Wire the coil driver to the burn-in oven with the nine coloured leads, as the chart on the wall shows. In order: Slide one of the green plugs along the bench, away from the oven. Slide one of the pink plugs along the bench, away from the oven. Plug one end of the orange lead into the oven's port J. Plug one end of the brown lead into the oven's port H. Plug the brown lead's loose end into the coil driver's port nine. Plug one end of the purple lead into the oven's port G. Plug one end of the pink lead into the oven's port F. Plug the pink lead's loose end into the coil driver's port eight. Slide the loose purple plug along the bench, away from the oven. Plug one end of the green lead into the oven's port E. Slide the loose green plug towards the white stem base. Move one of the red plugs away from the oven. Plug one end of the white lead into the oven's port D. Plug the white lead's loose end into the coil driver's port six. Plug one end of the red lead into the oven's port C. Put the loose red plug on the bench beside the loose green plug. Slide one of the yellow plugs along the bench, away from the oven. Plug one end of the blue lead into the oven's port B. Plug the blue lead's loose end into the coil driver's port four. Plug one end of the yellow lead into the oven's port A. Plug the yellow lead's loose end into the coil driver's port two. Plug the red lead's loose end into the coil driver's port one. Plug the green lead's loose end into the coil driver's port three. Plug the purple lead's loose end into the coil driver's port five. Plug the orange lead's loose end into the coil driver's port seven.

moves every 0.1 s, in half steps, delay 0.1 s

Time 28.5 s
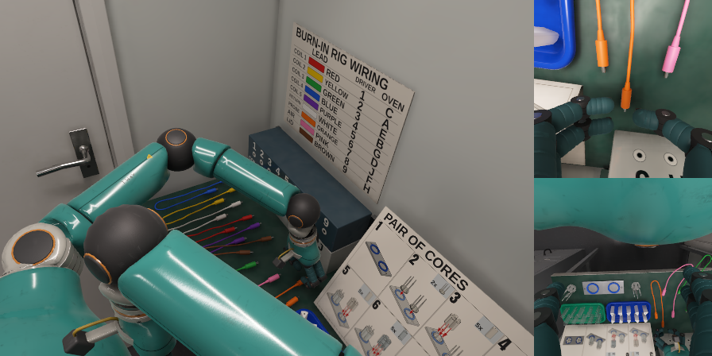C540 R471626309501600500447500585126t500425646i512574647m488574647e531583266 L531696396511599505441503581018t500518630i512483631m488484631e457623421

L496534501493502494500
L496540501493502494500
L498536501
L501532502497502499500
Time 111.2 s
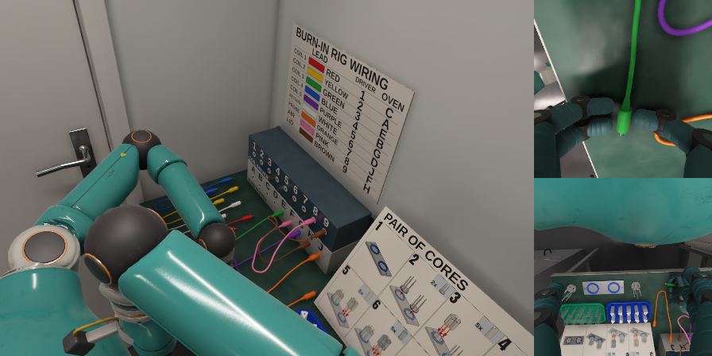C540 R471626309501600500447500585126t500425646i512574647m488574647e531583266 L482707373501599487593504537018t500518630i512483630m488483631e432635435

L494462507500494500500i500498501
L486460526500474500500i500501500
L480468550500456500500i500502499
L475474565498448501500
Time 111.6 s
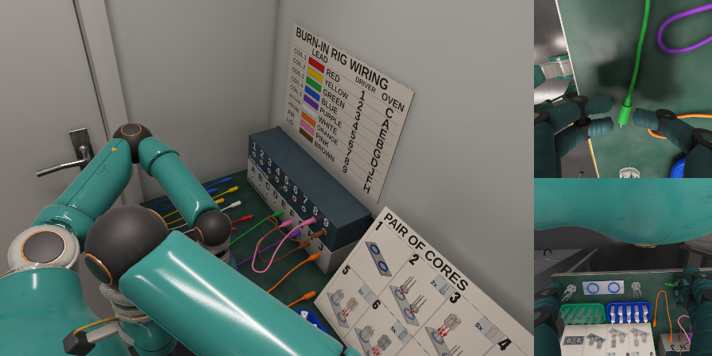C540 R471626309501600500447500585126t500425646i512574647m488574647e531583266 L480700377503599488587504549019t500518630i512482631m488483631e428631436

L472476573498444501500
L473480583500442500500
L474486591500444500500
L474492595500450500500
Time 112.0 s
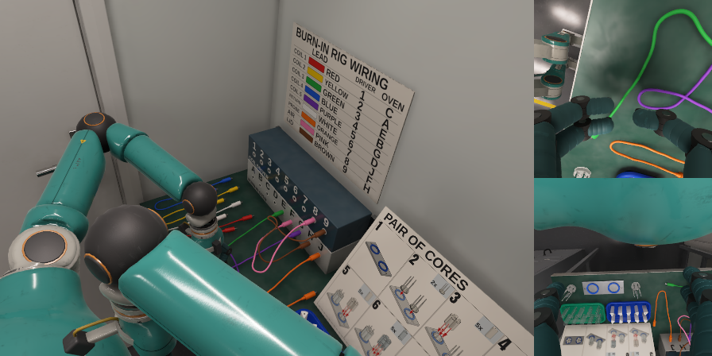C540 R471626309501600500447500585126t500425646i512574647m488574647e531583266 L475695394507599489559504580018t500518630i512483631m488483631e408626437

L474496597500452500500
L479498598500452500500
L487498597500450500500
L506502590500446500500
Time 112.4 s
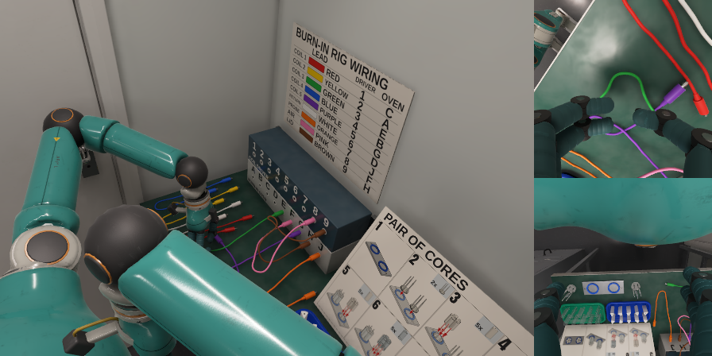C540 R471626309501600500447500585126t500425646i512574647m488574647e531583266 L470694416511599493526504597018t500518630i512483631m488483631e392623435

L526506580502442499500e514500503
L539508569502444499500
L543506559500448500500
L533508543500458500500
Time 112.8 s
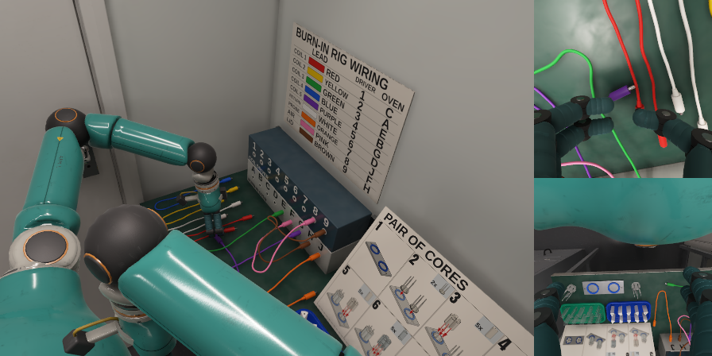C540 R471626309501600500447500585126t500425646i512574647m488574647e531583266 L476696433513599498484504599018t500518630i512483631m488484631e394623435

L525504531502470499500
L513502517502484499500
hold
hold
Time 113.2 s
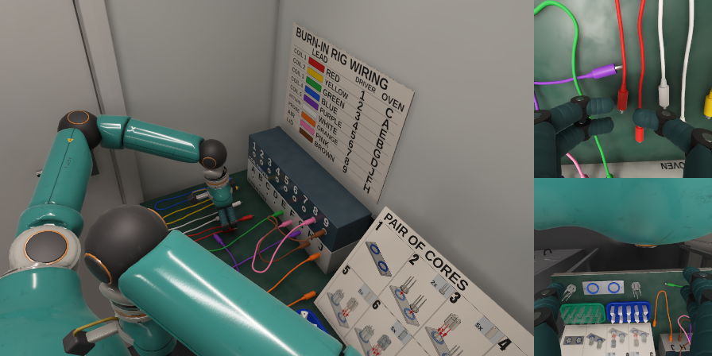C540 R471626309501600500447500585126t500425646i512574647m488574647e531583266 L480697438513599501465504594018t500518630i512483631m488484631e399625436

hold
L501516497500494500500
L503534497501486502500
L503540497501488502500
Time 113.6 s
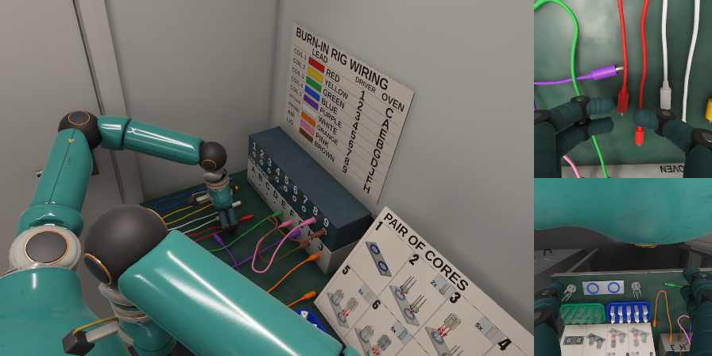C540 R471626309501600500447500585126t500425646i512574647m488574647e531583266 L480699438513599501462504592018t500518630i512483631m488483631e399625436

L504538499500492500500
L500532500
L499528498
L499516498
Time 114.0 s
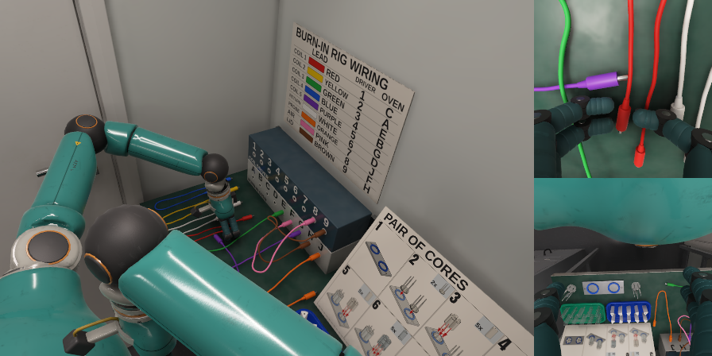C540 R471626309501600500447500585126t500425646i512574647m488574647e531583266 L481707438512599502457503590018t500518630i512483631m488484631e402628437

L500506500t500499500
hold
Li500500501
Lt500496500i500503501m500504500
Lt500495500i500504501m500505500
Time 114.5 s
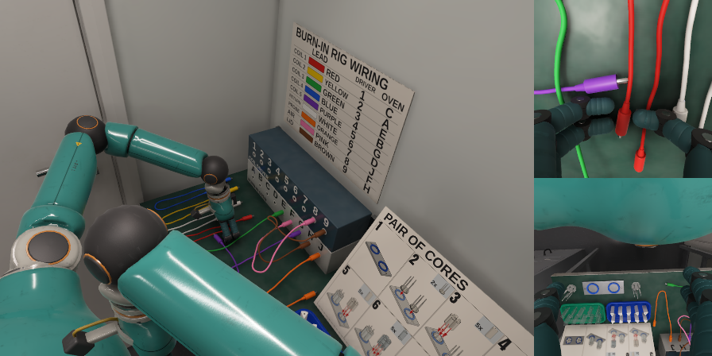C540 R471626309501600500447500585126t500425646i512574647m488574647e531583266 L481708438512599502457503590018t500518629i512484630m488484631e402629437

Li500504501m500505500
Lt500496500i500505501m500505500
Lt500501500i500505501m500500499
L499508498
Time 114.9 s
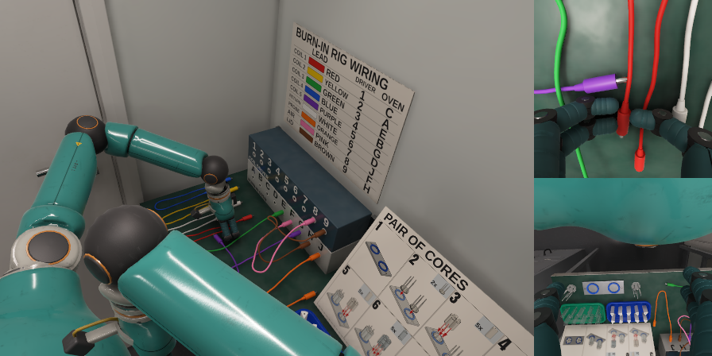C540 R471626309501600500447500585126t500425646i512574647m488574647e531583266 L481707438512599502457503590010t500515630i512489630m488488631e402628437

Li500505500m500499499
L498506501i500505500
hold
Lt500496498i500501499m500502499
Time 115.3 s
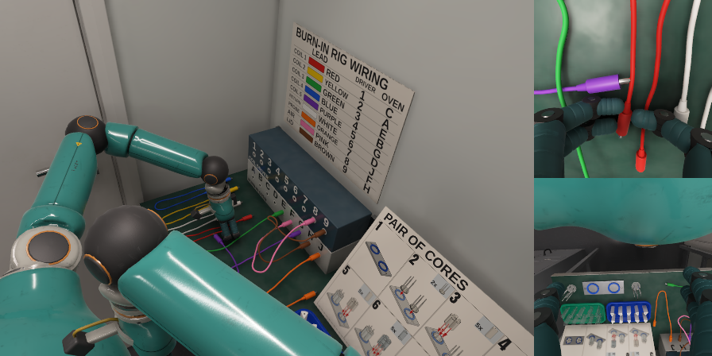C540 R471626309501600500447500585126t500425646i512574647m488574647e531583266 L481708437512599502457503590009t500516629i512493630m488487630e402629437

Lt500490495i500505497m500507497
L498508501t500485491i500510494m500512494
L500506500t500485492i500511494m500512494
Lt500486492
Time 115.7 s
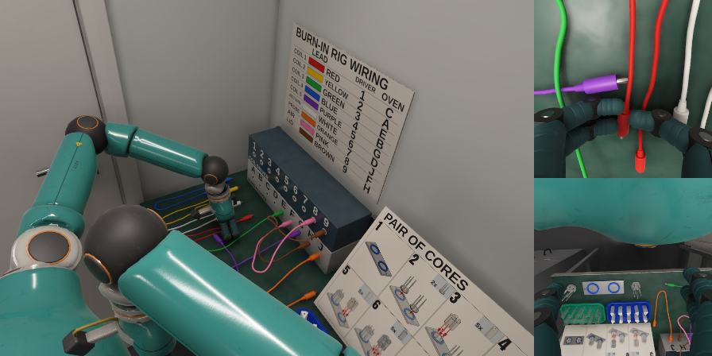C540 R471626309501600500447500585126t500425646i512574647m488574647e531583266 L481708438512599502457503590005t500513627i512493629m488489630e402629437

hold
L500506500t500486492i500512494
L500508500m500512493
hold
